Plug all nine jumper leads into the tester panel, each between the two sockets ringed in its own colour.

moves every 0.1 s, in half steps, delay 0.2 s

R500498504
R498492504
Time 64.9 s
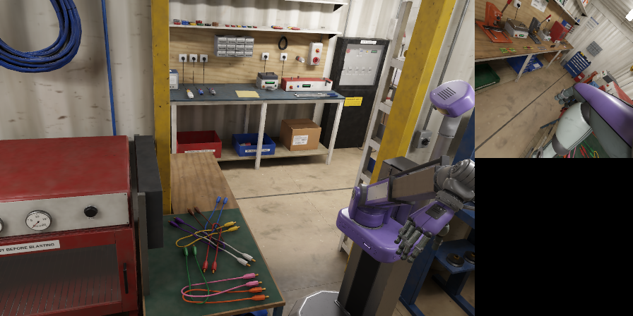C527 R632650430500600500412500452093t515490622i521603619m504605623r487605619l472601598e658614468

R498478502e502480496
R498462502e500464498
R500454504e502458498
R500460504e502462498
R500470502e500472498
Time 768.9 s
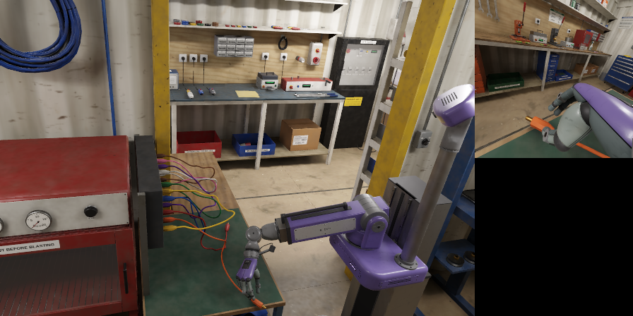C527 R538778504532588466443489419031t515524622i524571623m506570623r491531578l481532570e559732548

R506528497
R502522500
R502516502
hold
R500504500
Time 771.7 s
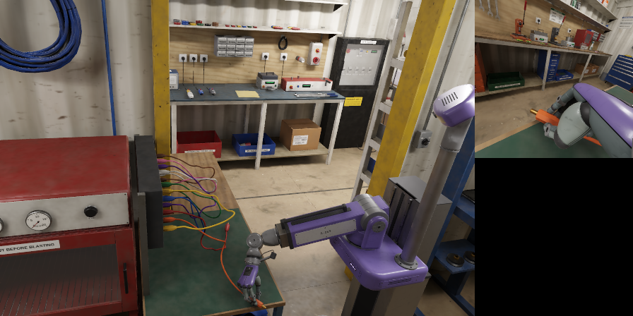C527 R539785503532588465443488419015t516532621i523563623m506562623r492528566l483531557e560738548

R500484502r500501497
R497462508500500498500t503523490i498486496m500487494
R494436521500500496500t502518493i499489497m500489496
R484424544499500494500
R475422573501502490500t502520492i499488497m499489495
R467430596501508488500t503523490i498487496m499487494
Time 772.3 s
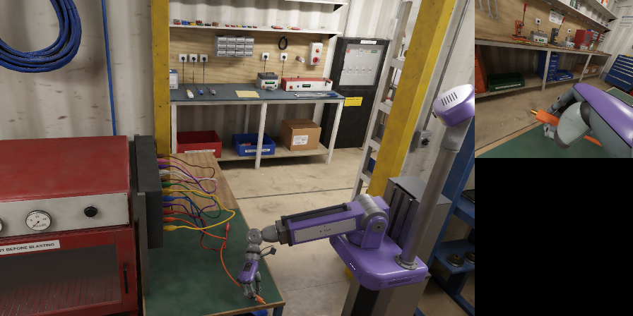C527 R538776506533588465443489419016t516531621i523563623m506562623r492529564l483531556e559729551

R467440612499516488500t503526489i498485496m499486493
R467444618499524490500t503527488i498484495m500485493
R471442617501530494500
R473438613502538496500
R474432609502542498500
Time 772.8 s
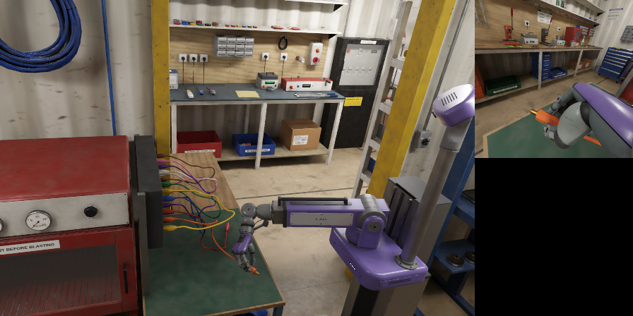C527 R530759531536585460432494427015t515531621i524562623m506561623r492529564l483531556e554717572

R472428601502546498500
R469422597504548500500
R466418590504548500500t505528487i497486496
R462414584504548500500
R457412576502548500500
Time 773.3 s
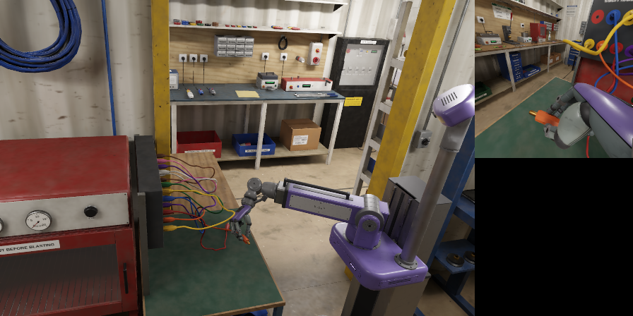C527 R522741557520585451409497458015t515531621i525561622m507561623r492529564l483531556e560701589

R451412571502550502500
R446410567502552502500
R441412560504554500500
R435410552504556500500
R428414543504556500500
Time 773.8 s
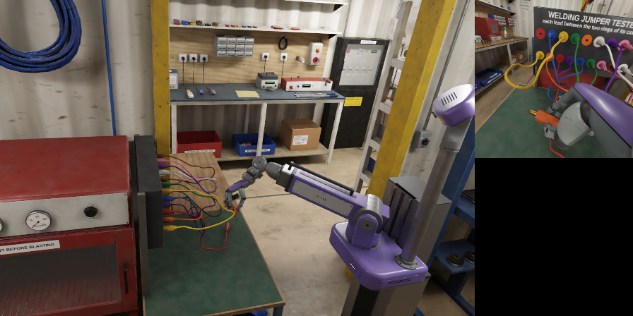C527 R510719575498586449400497499015t515531621i524561623m507562623r492529564l483531556e560682595

R423420534502556500500
R416426524502558500500t506528488
R409434513502560500500
R402442501504562500500
R399450492504560498500
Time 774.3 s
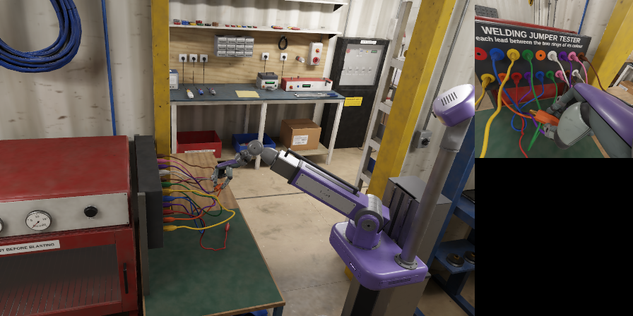C527 R490699585477587457411499546015t516531621i524562623m507561623r492529564l483531556e548665588

R394458484502560498500
R389466478502560500500
R389474472502558500500
R395486470502552500500
R407502471500544500500t502529487m498487494
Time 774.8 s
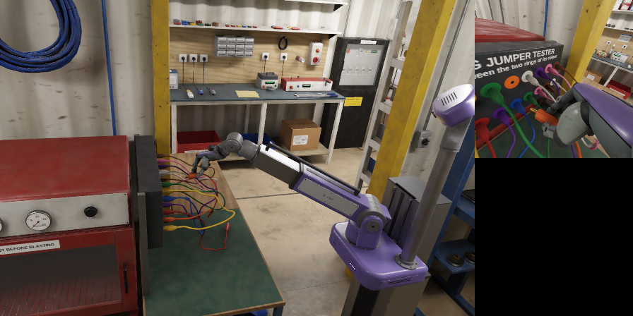C527 R463689583461589475446500584015t518531622i524562623m507560622r492529564l483531556e520654569

R430516479500532500500
R459520488500516500500
R484516496
R496508498
Rt502521492i498489497m500491496
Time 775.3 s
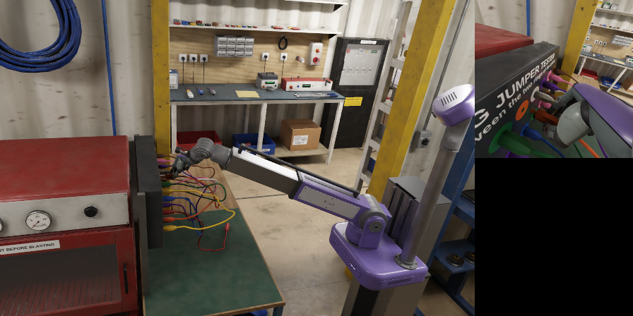C527 R444691578456589487472500596015t517531622i524562623m506560623r492529564l483531556e501656558

Rt501520492i498490497m500492496
hold
Ri498489497
hold
R504496502
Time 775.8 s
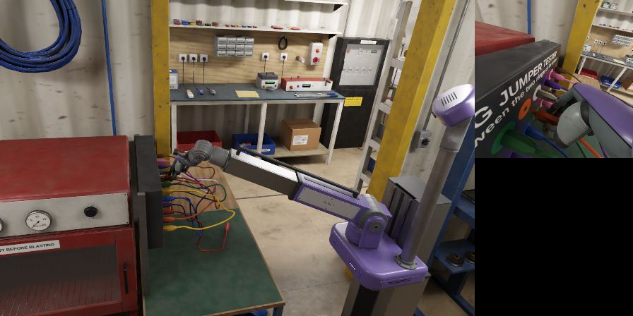C527 R444692577456589487472500596016t517531621i524563623m506561623r492529564l483531556e501657558

hold
hold
hold
R496496500498492504500
R490496499499484508500
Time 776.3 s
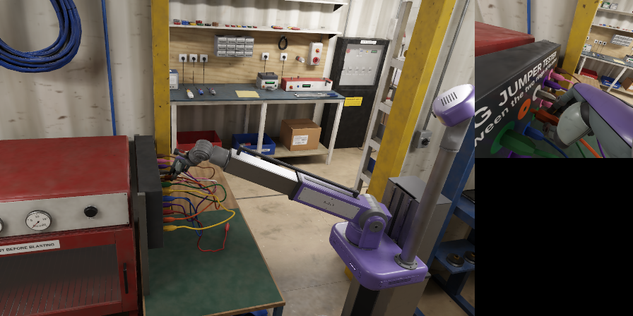C527 R444692578456589487472500596016t517531621i523563623m506561623r492529564l483531556e501656558

R488498497499486506500
R488498497
R488498497
R490498497
R492498497
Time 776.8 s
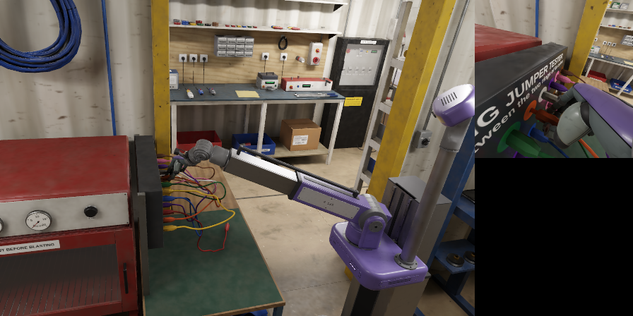C527 R441691577455587483465500594016t516531621i523563623m506561623r492529564l483531556e500657560

R494498499t501521492i498488497m499489496
Rt502523490i498486496m499488495
Rt503526489i498485496m499487494
Rt504528487i498484495m499486493
hold
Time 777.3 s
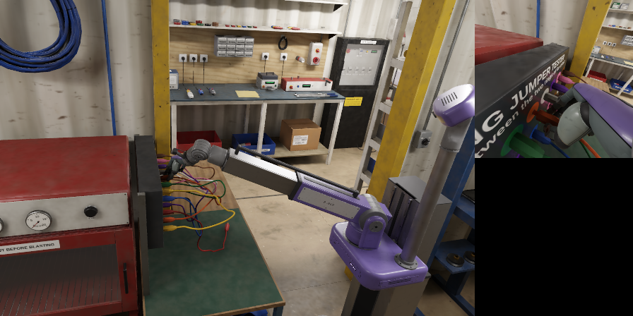C527 R440691577455587483465500594015t515531621i523562623m506561623r492529564l483531556e499657560

hold
R494500497t506538478i498478492m500480490l501500501
R491500495t507542474i497475491m500478488
R489500495t507544472i496473490m499475487
R491500493500498500500
R491502491
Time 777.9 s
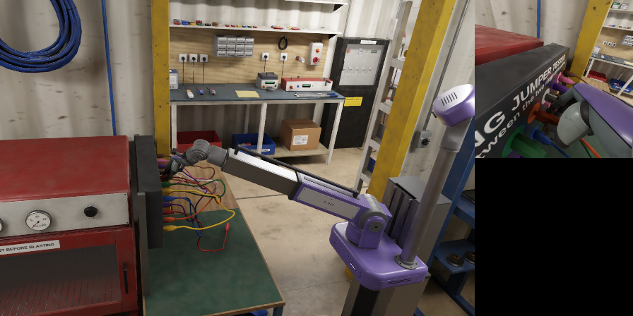C527 R439691576454587483465500594014t516532621i526561623m507561623r492529564l483531556e498657560

R489502491t508545471i497475490
R487504491
R485504489
R483504488
R481506488
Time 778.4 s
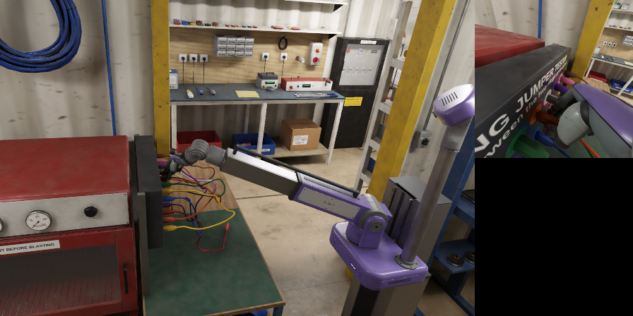C527 R438691576455587483465500594014t515531622i523561622m506560623r492529564l483531556e497657559

hold
hold
hold
R493504493
R499502494
R504500498
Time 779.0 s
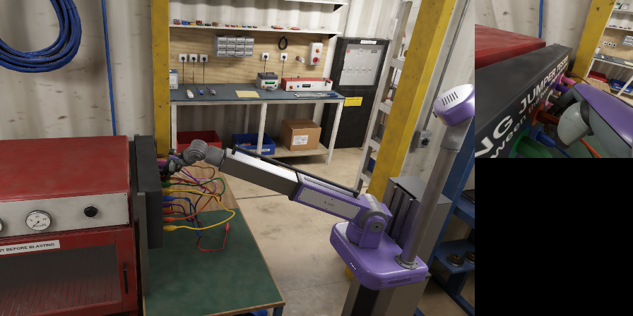C527 R437691576455587483465500594014t515531622i523561623m506560623r492529564l483531556e496657559

R506500501t505536481i497480493m499481490
Rt501513495i499493498m499493497r500500499l500500501
R504498500t499500500i501500500m501500500r500500501l500500501
Rt499499500i501500500m505502500r499500500l501500500
R502498500t499499500m502501500r500500499l501500500
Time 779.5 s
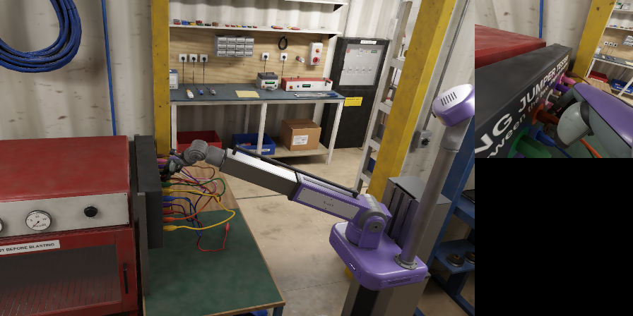C527 R437691575454587483464500593015t516531621i522563623m502560623r492529564l483531556e497657559

Ri499500500m501501500r500500499
Rt499498499i499502500m501503499
Rt499495499i500506499m501507499r500500503l500499504
Rt499493500i500510499m500509499r499501506l500499506
Rt500496501i501507500m500506500l499500507
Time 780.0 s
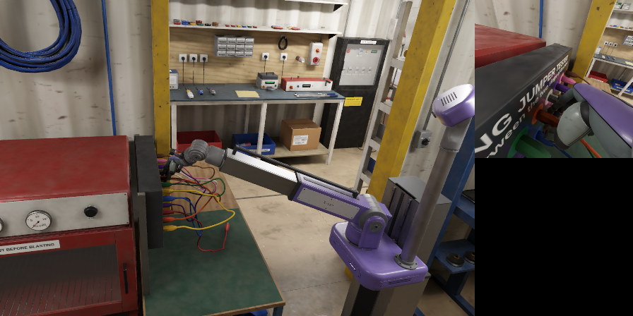C527 R437691575455587483464500593023t515527621i523566623m507565623r493529565l483531557e497657559

Ri501502500l500500506
R506492501t500501500r500501503l500502508
R513484505t500501500i500498500r500501503
R527470509502498498500t500505500m500497500r500501506l500502507
R546458520503494494500t500505500i500498500m500495500l500501504
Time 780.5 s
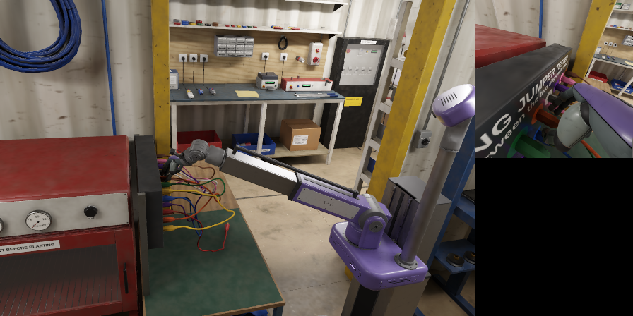C527 R438690576455587483464500593032t515524622i524571623m507571623r492531573l482531567e498656559

R571452529507490487500t500505500i500497500m500495500
R590458542510484481500t500504500m500495500
R605470548514480477500t500504500i500497500m500495500
R611486552515476472500t500504500i500497500m500495500
R611506550515476472500t500504500m500495500
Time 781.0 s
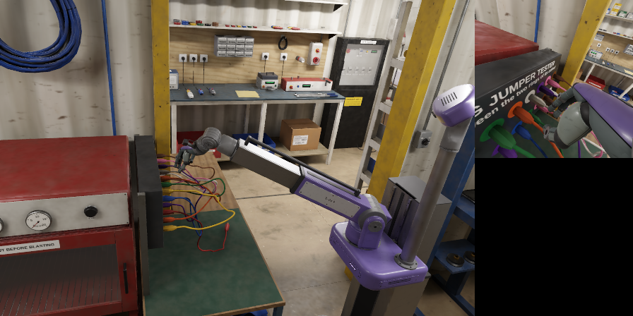C527 R456681584467593485454498589021t515530622i524568623m506564623r492531578l482532570e512646567

R609528548518478474500t500504500i500497500m500495500
R605550546518478476500t500504500i500497500m500495500
R599566543518480478500t500504500i500497500
R590578538516480480500t500504500i500497500
R582588534516482480500i500497500
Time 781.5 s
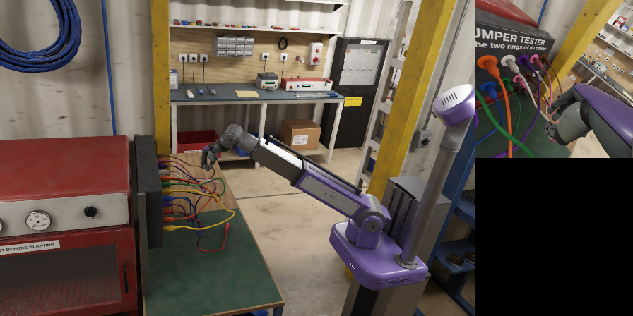C527 R484690596490599495437497578009t515536622i524563623m506557623r492531578l482532570e532652576

R573594533516482482500i500497500
R567602532518480482500i500496499
R559608530519480484500i500499500m500499500
R551614529521478484500t501507497i499498499m500496498r500500499l501500499
R539614524521478484500t500501500i500503501m499500500r499500500l500500501
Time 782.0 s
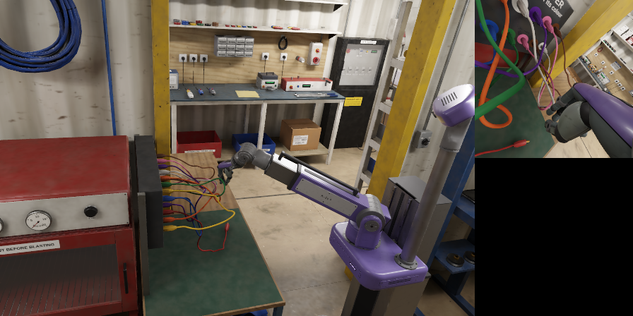C527 R503715605505599510424497565004t515538622i524558622m506556623r492531578l482532570e548673580

R528620521523476486500t500499500i500499500m500501500
R516620517525472488500i501501500
R505622514527466489500i500498500
R499618508528462495500t500504499m500498500l501501500
R496618504530460499500t501514494i499494498m499493497r501499496l502500497
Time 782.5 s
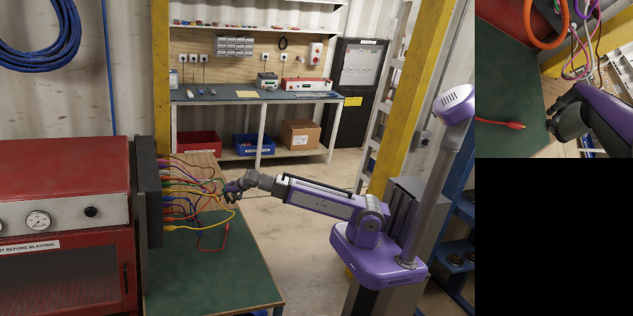C527 R509746611511594533411495544004t515539622i524559622m506556623r491531578l481532571e554700580

R494610503526462503500t500499500i500499500m500501500r501500500l501501500
R494596503520468504500i500499500
R496574504513478505500t499490502i500505501m500507501r500500501
R498550502t499490502i500507502m500509501l500500501
R500526502500496502500t500489501i500510501m500510500
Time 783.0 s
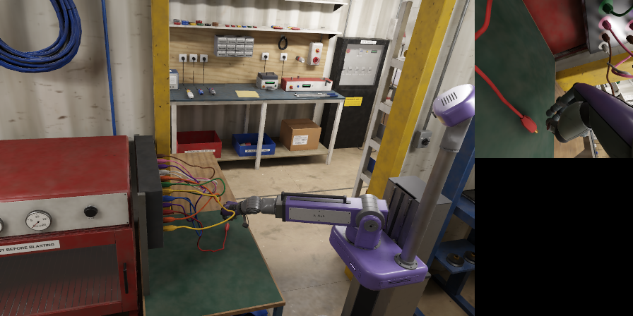C527 R507772613498585553402488515003t515539621i523557622m506557623r492531578l482533570e561726580

Rt500488500i500511500m500511500
Ri500508500
Rt500495500
hold
hold
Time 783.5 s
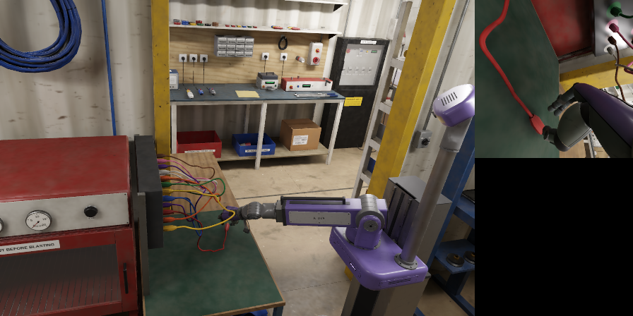C527 R507775613496585553402487513030t515525622i523570623m506570623r492531578l481532570e561729580

hold
R500500500
R498500498
hold
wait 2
R503508506
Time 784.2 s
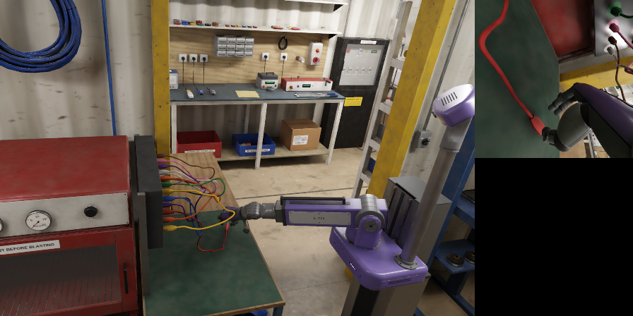C527 R507775613496585553402487513031t515524622i523571623m506571623r492531578l481532570e561729580

R503516510
R501526512
R501528512
R501530508
R502528504498500500500
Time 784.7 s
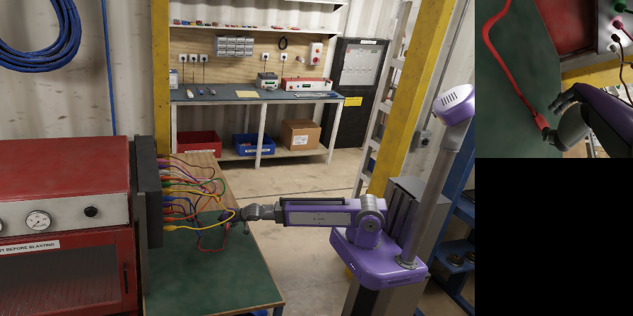C527 R507780615496585553402487513031t515524622i523571623m506571623r492531578l481532570e561733582

R502522502
R502516502
R500508500
hold
hold
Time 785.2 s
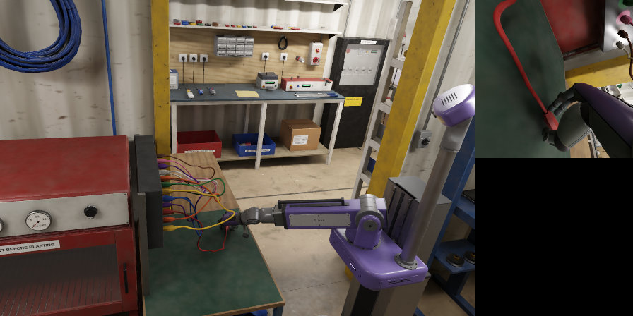C527 R507785615496585552402487513031t514525622i523571623m506571623r492531578l481532570e560737582

Rt502504500i500497500m500497500
Rt502505500i500495500m500495500
hold
Rt501505500i500495500m500495500
Rt501504500i500495500m500495500
Rt501504500i500495499m500495500
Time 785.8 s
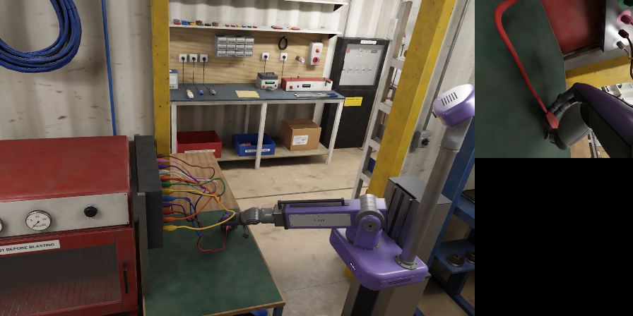C527 R507785615496585552402488513022t514529622i524566623m506566623r492531578l481532570e560737582

Rt501500500i500495499m500501500
Rt502505499i500498500m500497499
Rt503517494i499493498m500492496r500499497l501500497
Rt505527489i498488497m499486494r500499496l502499496
Rt505529487i498485496m499485493r500499496
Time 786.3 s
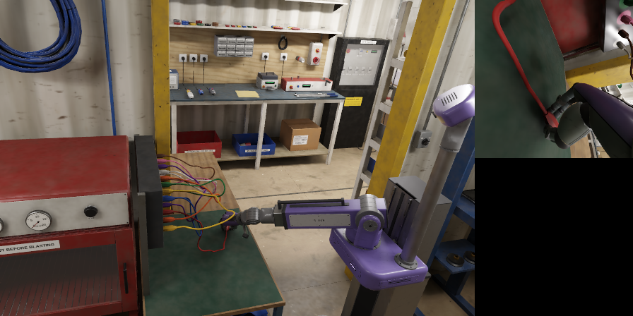C527 R507785615496585552402487513017t514530622i524562623m506563623r492531578l482532570e560737582

Rt503521492i498490498m499489496r500499496l502500496
Rt503519493m500490496r500499496l502500496
Rr500499496l501499496
Rt503520492r500499496l501499496
Rr500499496l500499496
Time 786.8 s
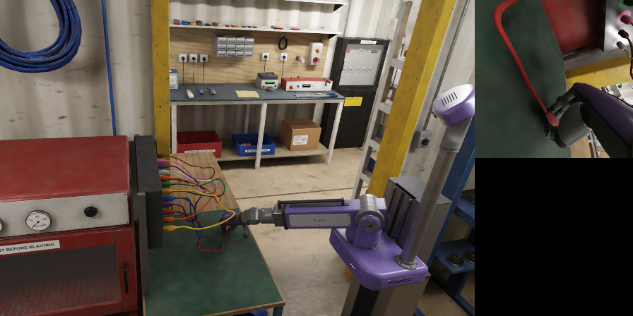C527 R507785615496585552402487513016t514531622i523562623m506563623r492529572l484531563e560737582

hold
Rr500499496l500500497
hold
Rr500500496
R502488500
R502472500
R504446496500500496500
R505424487499502490500
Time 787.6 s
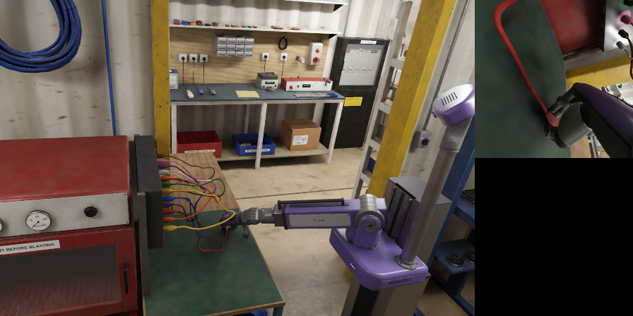C527 R507784615496585552402487513016t514531622i523562623m506563623r492528566l483530557e561735582

R509404473496504480500
R516394456495506468500t503521491i499490497r499501498l500501500
R525392441494502462500t504524490i498488497m499488495
R532396431496496462500t504526488i498486496m499486494
R533398425497488468500t504527488r500500498
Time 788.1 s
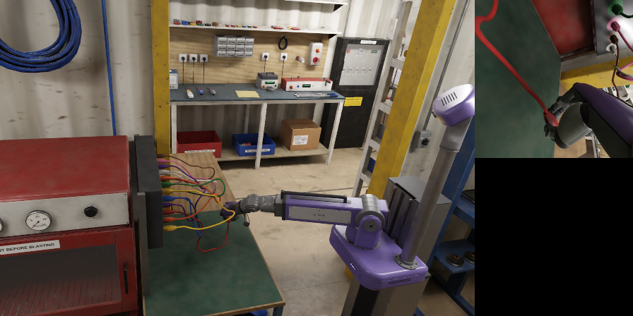C527 R510762609512586550401504516016t514532621i524562623m506563623r492528565l483531557e556712576

R531400423500484474500i498485496
R527396423502478480500
R523394425504474484500
R517394426505468487500
R513394424505466491500
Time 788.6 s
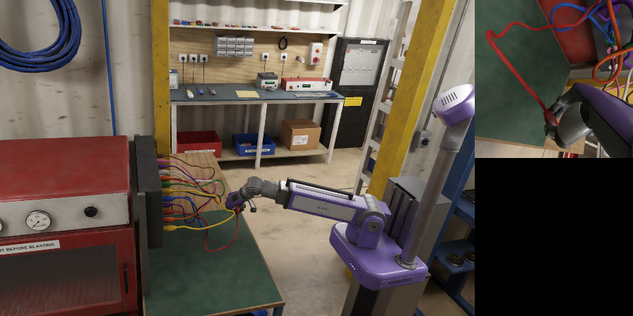C527 R518736590524581553404527503015t514532622i524561623m506562623r492529564l483531556e558688563

R507396427506462495500
R501396426506460497500
R493398424506454499500
R483402425506452499500
R475408426506448501500
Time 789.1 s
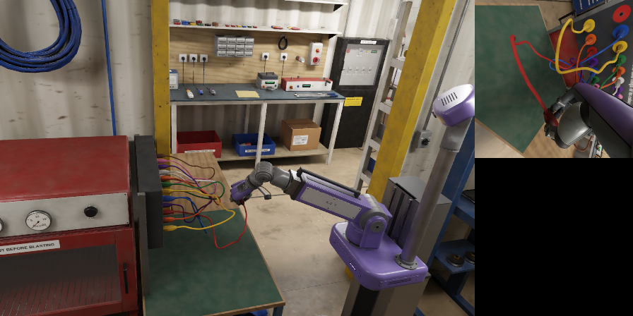C527 R519709571509577563409532473015t514532622i524561623m506562623r492529564l483531556e562667550

R465416429504446504500
R455426432502442504500
R446436435502440504500
R434452440502438504500
R424466445500436502500
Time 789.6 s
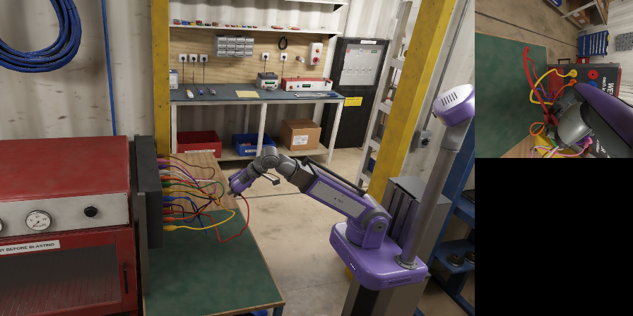C527 R510688552477575563430533436015t514532622i524561623m506562622r492529564l483531556e559651543

R415478452500438498500
R407488455502438496500
R401500457503440494500
R398506462505440491500
R396514464507442489500
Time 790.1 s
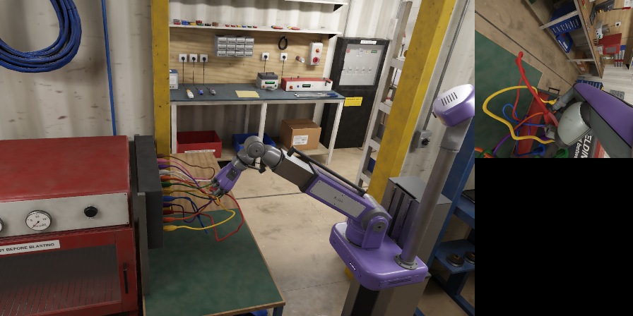C527 R489682538449574544474535410015t514532622i524561623m506562623r492529564l483531556e538644544

R398520468507446489500
R409530471507456491500
R425534477505468493500
R452530484504480498500
R475524494502490500500
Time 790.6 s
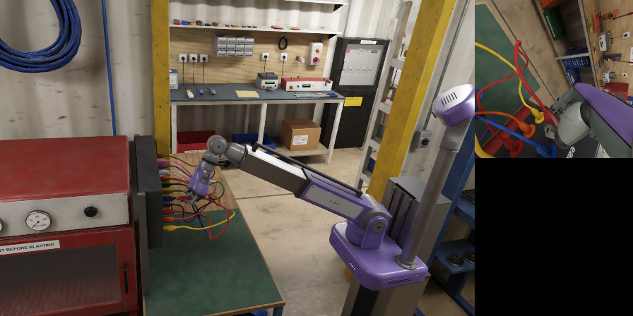C527 R464687528441577523519541411015t514532622i524561623m506562623r492529564l483531556e507646542

R494512499
Rt502520492i498490497m500490496l501500500
Rt502519492i498491497m500491496
hold
hold
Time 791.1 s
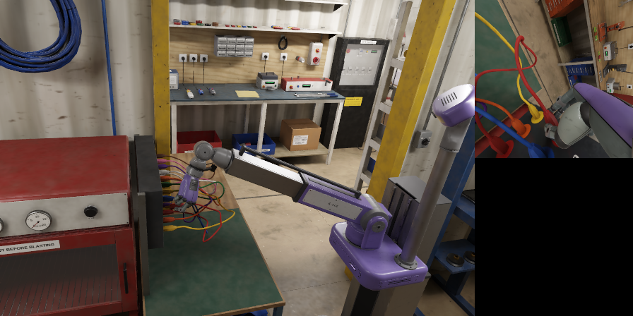C527 R459692526440577521525542413015t513531622i524561623m506562623r492529564l483531556e503648541

hold
hold
R504496504
hold
hold
hold
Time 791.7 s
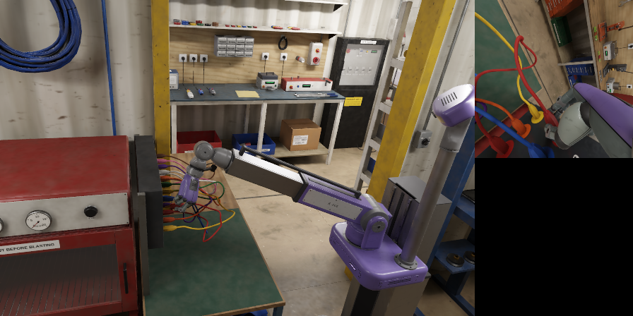C527 R459692526440577521525542413016t513531621i523561623m506562622r492529564l483531556e503648541

hold
R498496500500500498500
R494494499502500496500
R490494497502500496500
R490496497
R490498497
R492498499
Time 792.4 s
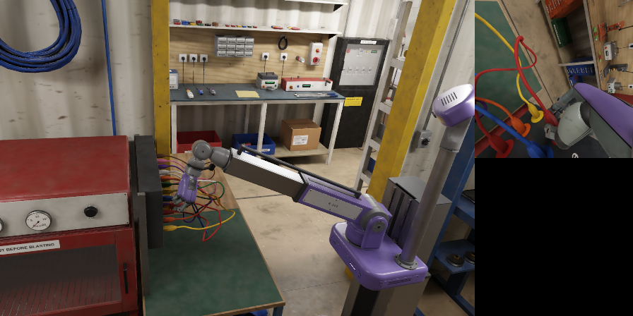C527 R457691526442578521526543413016t513531621i523561623m506562622r492529564l483531556e499647540

R494496499
R494496499
R496498498
R498498500
Rt503523491i498489497m499489496
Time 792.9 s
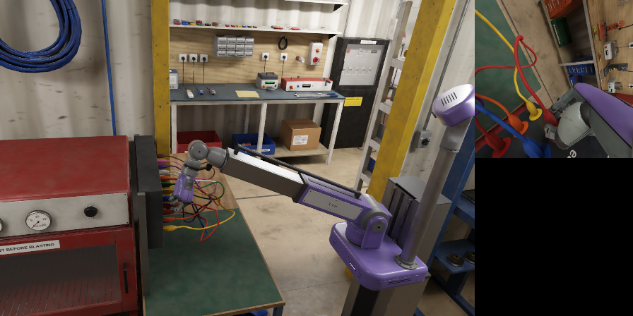C527 R455691525442578521526543413016t513531621i523561623m506562622r492529564l483531556e497647540

Rt503525489i498487496m499488495
Rt504528488i498486496m499486494
hold
hold
R496498500i497485495
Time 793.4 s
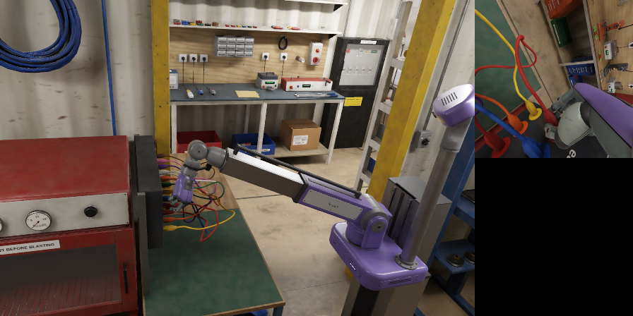C527 R455691525442578521526543413015t514532621i524562623m506563623r492529564l483531556e497647539

R494498501t506537479i496478492m499480490l501500501
R492500501t507542474i496475490m499477488
R490500501t507543473i497473490m501475487
R486498501i498472489
R486498501l500500501
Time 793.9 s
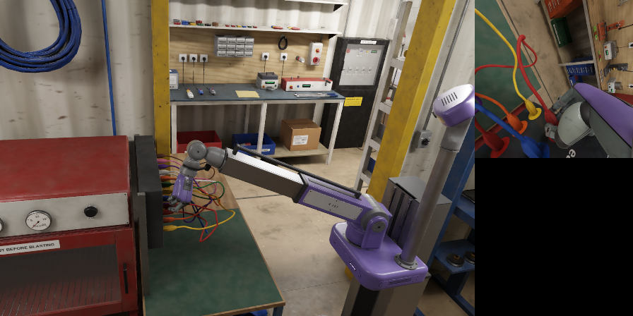C527 R454691524442579521526542413014t514533621i522562623m503562622r492529564l483531556e496647539

R486500501
R482502502
R478502500
R476502500t508543472i496474490
hold
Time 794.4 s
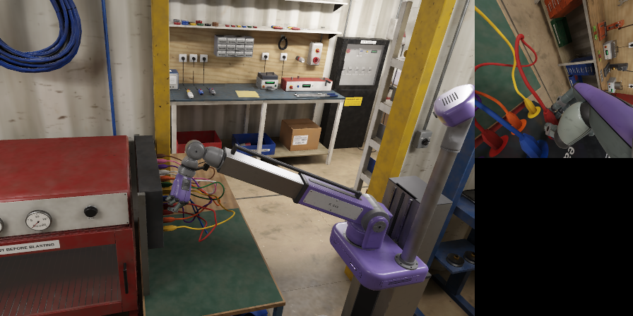C527 R452691524442579521526542413014t515533621i523562623m506562623r492529564l483531556e494647539

hold
hold
hold
hold
R492502505
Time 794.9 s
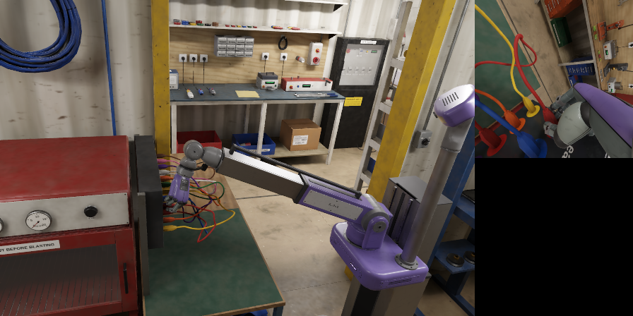C527 R451691524442579521526542413014t517533621i526563623m506562623r492529564l483531556e493647539

R497500506
R502500504
R506498503t504535481i495480493m499481490
Rt502513495i498493498m500493497r500500499
Rt501500500i501501500m501500500r500500501l501500500
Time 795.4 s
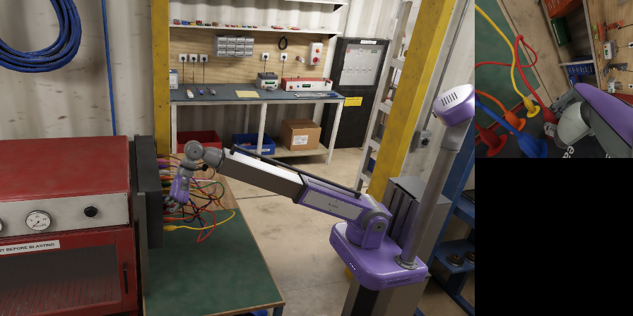C527 R452691524442578521526542413014t515533621i525562623m504562623r492529564l483531556e494647539

Rt502499500m503501500r499500500l499500500
R502496502i501500500m501501500r500500499l499500500
R508490501t501500499i500501500r500500499l500500501
R518480498t501498499i500503500m501502499l501500500
R536464497t500494500i499506500m501507500r500500503l501500504
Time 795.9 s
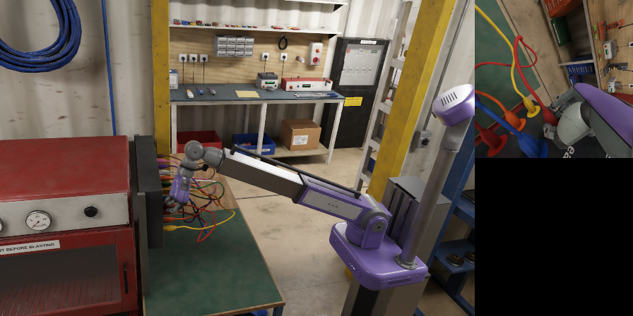C527 R452691524442578521526543413019t516531621i526565623m505565623r492528564l482531556e495647539

R552452499t499493501i498507500m501508500r500501506l501499506
R576450513498500500500i498504500m500505500l500500506
R591456527498500502500m500501500r499502509l500501509
R604462540496498502500m500499500l500501506
R607468546r499502506l500501505
